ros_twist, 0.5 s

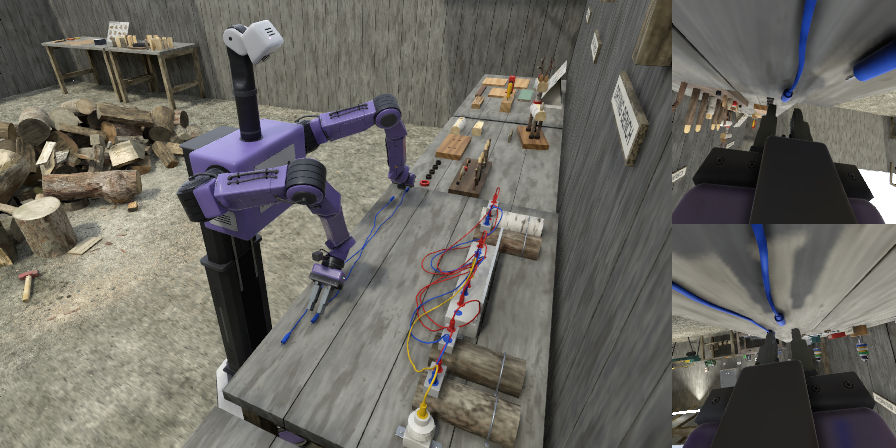R 337 -155 41, 2 -79 -61, 100 3 0, 23. L 300 715 41, -6 78 -62, -100 -7 0, 23. Base. Camera 821 -894 883, -41 74 -53, 88 47 -2

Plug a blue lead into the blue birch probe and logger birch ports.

right_twist: {linear: {x: -0.002, y: -0.001, z: -0.029}, angular: {x: 0.00, y: 0.00, z: 0.00}}
right_gripper: {position: 0.023}
left_twist: {linear: {x: -0.001, y: -0.001, z: -0.029}, angular: {x: 0.00, y: 0.00, z: -0.02}}
left_gripper: {position: 0.023}
cmd_vel: {linear: {x: 0.000, y: 0.000}, angular: {z: 0.000}}
